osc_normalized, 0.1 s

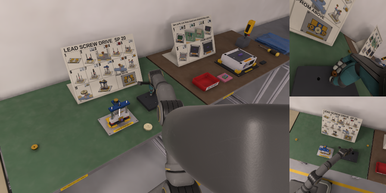R 611 -331 36, 0 0 -100, 71 -71 0, 20, tips 13 23 104, 20 55 105, 6 55 105. Base. Camera -46 283 788, 57 -49 -66, -59 -80 9

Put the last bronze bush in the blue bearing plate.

[0.000, 0.000, 0.000, 0.000, 0.000, 0.000, 0.69, 0.000, 0.000, 0.000, 0.000, -0.013, 0.001, 0.000, -0.021, 0.000, 0.000, 0.000, 0.000]
